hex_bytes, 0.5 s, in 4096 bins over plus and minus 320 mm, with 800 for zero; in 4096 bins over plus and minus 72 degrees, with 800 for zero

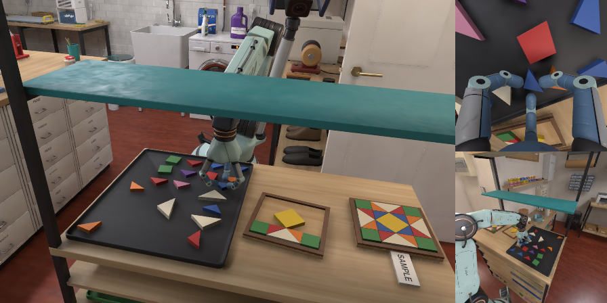R 9 530 804, 1 100 0, 95 -1 30, 29, tips 0 -22 133, 20 11 132, -20 11 133. Base. Camera 547, 2 47 88, 100 -4 0

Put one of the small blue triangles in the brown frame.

8007FF81E8037FE804E7880082A8017DB7ED8008277E6800800800800
